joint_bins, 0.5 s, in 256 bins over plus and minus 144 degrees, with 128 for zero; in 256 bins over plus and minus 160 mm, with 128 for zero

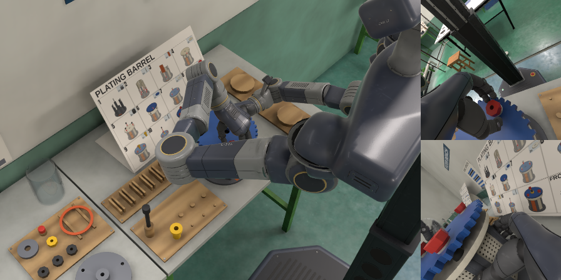R joints 33 23 -46 44 110 -74 -33, 456 -34 85, -39 91 -14, 92 40 0, 86, tips 15 -8 124, 20 93 125, 4 94 126, -13 93 121, -28 91 108. L joints 19 72 -92 75 106 -99 -114, 377 59 180, 1 0 -100, 99 13 1, 34, tips 15 -22 124, 24 -71 125, 6 -72 126, -10 -41 61, -21 -39 56. Torso joints 718. Base. Camera -102 819 1331, 37 -50 -78, -79 -61 2

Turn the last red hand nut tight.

128 128 128 128 128 128 128 191 128 128 128 128 128 128 128 128 128 128 128 128 128 128 128 149 123 126 146 120 153 172 92 128 128 128 128 128 128 128 128 128 128 128 129 128 128 130 128 128 128 128
